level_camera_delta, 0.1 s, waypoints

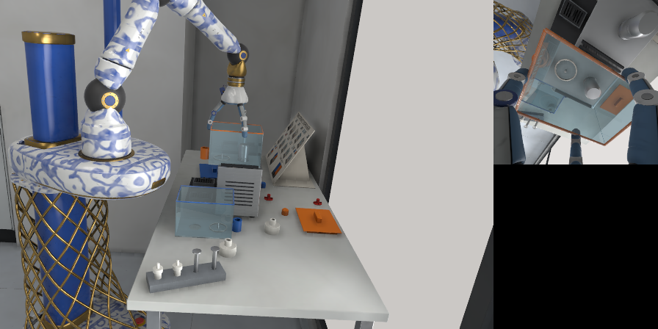R -23 319 1329, 0 100 0, 100 0 3, 142, tips 0 -80 146, 71 41 145, -70 41 146. Base. Camera 1349, 3 32 95, 100 -9 0

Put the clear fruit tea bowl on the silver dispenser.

R500500500501500500500t500497500i503502499m496502499 B501500500
